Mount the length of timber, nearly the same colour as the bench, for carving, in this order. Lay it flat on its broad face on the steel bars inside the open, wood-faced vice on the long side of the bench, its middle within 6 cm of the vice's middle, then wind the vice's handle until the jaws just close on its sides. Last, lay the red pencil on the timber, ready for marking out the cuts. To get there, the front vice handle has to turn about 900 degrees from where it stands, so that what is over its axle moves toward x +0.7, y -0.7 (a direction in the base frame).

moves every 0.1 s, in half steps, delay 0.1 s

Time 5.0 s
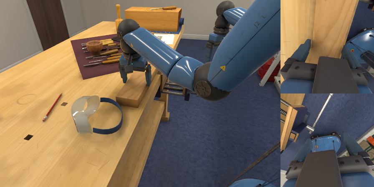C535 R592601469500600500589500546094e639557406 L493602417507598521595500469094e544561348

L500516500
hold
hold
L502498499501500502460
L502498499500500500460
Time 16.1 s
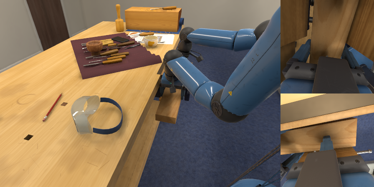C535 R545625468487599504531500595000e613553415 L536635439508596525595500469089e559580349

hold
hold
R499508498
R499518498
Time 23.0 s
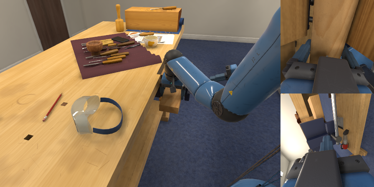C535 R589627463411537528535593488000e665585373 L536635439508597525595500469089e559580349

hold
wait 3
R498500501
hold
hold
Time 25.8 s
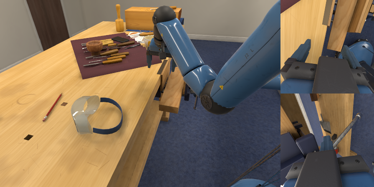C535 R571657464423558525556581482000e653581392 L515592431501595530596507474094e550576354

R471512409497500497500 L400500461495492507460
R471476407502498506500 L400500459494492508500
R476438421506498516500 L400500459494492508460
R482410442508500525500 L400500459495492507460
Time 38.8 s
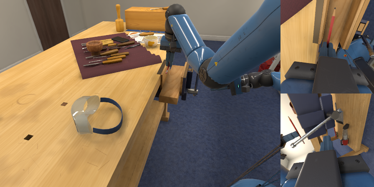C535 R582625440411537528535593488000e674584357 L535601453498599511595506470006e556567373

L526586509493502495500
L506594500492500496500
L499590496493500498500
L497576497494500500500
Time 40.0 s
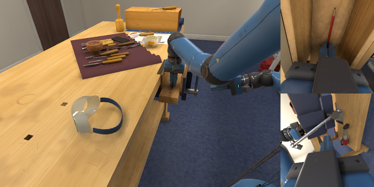C535 R582625440411537528535593488000e674584357 L538628454501600503595500469012e557566375

hold
L500498500
hold
L500496500
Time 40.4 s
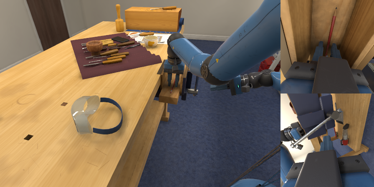C535 R582625440411537528535593488000e674584357 L538628454501600503595500469026e557566375

L500486500501500502500
L498470501504500502500
L500448503507500502500
L500426503510500502500
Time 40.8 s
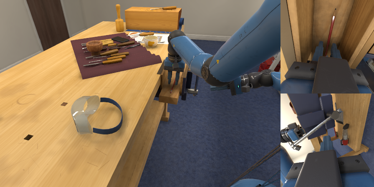C535 R582625440411537528535593488000e674584357 L538622455500600506595502469026e557567373

L501414502510500502500
L501412502510500502500
L500414503511500501500
L500420503510500502500
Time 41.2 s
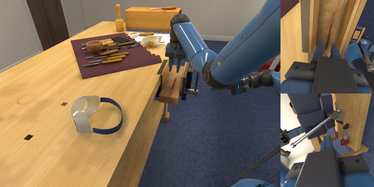C535 R582625440411537528535593488000e674584357 L538603455498599514595506470026e558568372

L498438501507500502500
L498460501506500500500
L498482501
L500494500
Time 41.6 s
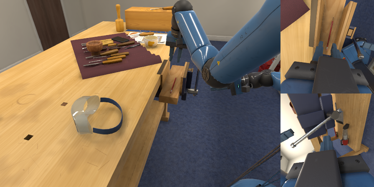C535 R582625440411537528535593488000e674584357 L538593455497598519595508470026e557567373

hold
hold
hold
hold
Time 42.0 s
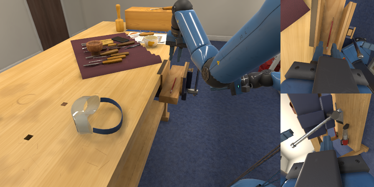C535 R582625440411537528535593488000e674584357 L538593455497598518595508470026e557567373

hold
hold
L500500500
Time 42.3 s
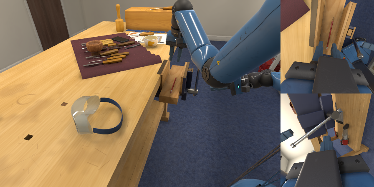C535 R582625440411537528535593488000e674584357 L538593455497598518595508470026e557567373

done
